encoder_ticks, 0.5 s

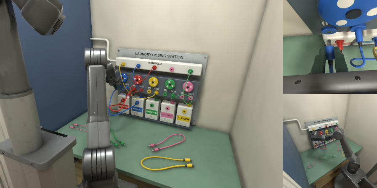R joints -33 41 62 -24 50 45, 713 274 268, 57 0 -82, -1 -100 0, 16. Torso joints 416. Base. Camera -345 -300 663, 89 31 -35, 34 -94 4
1670,2512,2752,1775,2617,2559,16,416,0,0,2048

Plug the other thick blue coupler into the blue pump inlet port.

1683,2540,2699,1789,2636,2532,0,416,0,0,2048
